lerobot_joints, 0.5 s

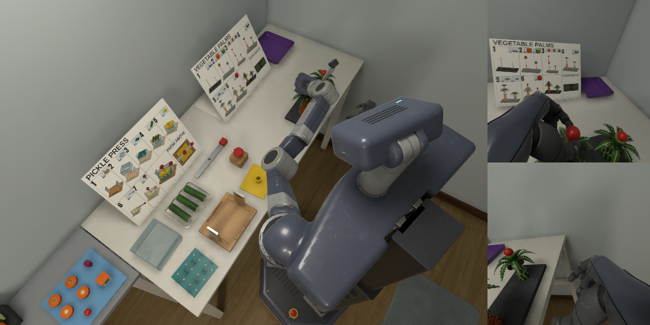R joints 98 -14 -25 127 26 -66 26, 317 -480 131, 73 6 -68, 9 -100 0, 40, tips 15 9 125, 15 84 125, 6 44 74, -10 40 66, -22 39 59. L joints -47 73 -48 37 4 -63 112, 507 -390 230, 19 -67 -72, -96 -27 0, 11, tips 16 -28 124, 16 -63 125, 6 -46 62, -10 -44 56, -23 -42 51. Torso joints 638. Base. Camera -9 390 1170, 39 -30 -87, -66 -75 -3
{"right_j1.pos": 97.8, "right_j2.pos": -13.7, "right_j3.pos": -24.8, "right_j4.pos": 126.9, "right_j5.pos": 25.7, "right_j6.pos": -66.2, "right_j7.pos": 25.5, "right_grip.pos": 42, "right_thumb_x.pos": 15.0, "right_thumb_y.pos": 8.8, "right_thumb_z.pos": 124.8, "right_index_x.pos": 15.1, "right_index_y.pos": 84.4, "right_index_z.pos": 125.1, "right_middle_x.pos": 6.4, "right_middle_y.pos": 43.8, "right_middle_z.pos": 74.3, "right_ring_x.pos": -10.1, "right_ring_y.pos": 39.9, "right_ring_z.pos": 66.0, "right_little_x.pos": -21.6, "right_little_y.pos": 39.0, "right_little_z.pos": 59.2, "left_j1.pos": -46.6, "left_j2.pos": 73.1, "left_j3.pos": -47.8, "left_j4.pos": 37.5, "left_j5.pos": 3.6, "left_j6.pos": -62.8, "left_j7.pos": 112.3, "left_grip.pos": 11, "left_thumb_x.pos": 15.6, "left_thumb_y.pos": -28.5, "left_thumb_z.pos": 124.1, "left_index_x.pos": 16.1, "left_index_y.pos": -63.2, "left_index_z.pos": 125.1, "left_middle_x.pos": 6.1, "left_middle_y.pos": -45.6, "left_middle_z.pos": 62.0, "left_ring_x.pos": -10.4, "left_ring_y.pos": -43.7, "left_ring_z.pos": 55.7, "left_little_x.pos": -22.6, "left_little_y.pos": -41.9, "left_little_z.pos": 50.8, "t1.pos": 638.3, "forward.pos": 0.0, "left.pos": 0.0, "turn_left.pos": 0.0}

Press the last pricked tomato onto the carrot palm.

{"right_j1.pos": 97.8, "right_j2.pos": -13.7, "right_j3.pos": -24.8, "right_j4.pos": 126.9, "right_j5.pos": 25.7, "right_j6.pos": -66.2, "right_j7.pos": 25.5, "right_grip.pos": 42, "right_thumb_x.pos": 15.0, "right_thumb_y.pos": 8.9, "right_thumb_z.pos": 124.8, "right_index_x.pos": 15.1, "right_index_y.pos": 84.4, "right_index_z.pos": 125.8, "right_middle_x.pos": 6.4, "right_middle_y.pos": 43.8, "right_middle_z.pos": 74.3, "right_ring_x.pos": -10.2, "right_ring_y.pos": 40.0, "right_ring_z.pos": 66.5, "right_little_x.pos": -21.4, "right_little_y.pos": 38.9, "right_little_z.pos": 59.2, "left_j1.pos": -46.7, "left_j2.pos": 71.4, "left_j3.pos": -48.0, "left_j4.pos": 36.2, "left_j5.pos": 2.4, "left_j6.pos": -60.5, "left_j7.pos": 113.6, "left_grip.pos": 0, "left_thumb_x.pos": 17.7, "left_thumb_y.pos": -47.3, "left_thumb_z.pos": 117.9, "left_index_x.pos": 18.3, "left_index_y.pos": -45.0, "left_index_z.pos": 118.9, "left_middle_x.pos": 6.1, "left_middle_y.pos": -45.7, "left_middle_z.pos": 62.2, "left_ring_x.pos": -10.0, "left_ring_y.pos": -44.0, "left_ring_z.pos": 55.0, "left_little_x.pos": -22.2, "left_little_y.pos": -41.8, "left_little_z.pos": 50.9, "t1.pos": 638.3, "forward.pos": 0.0, "left.pos": -0.3, "turn_left.pos": 0.0}
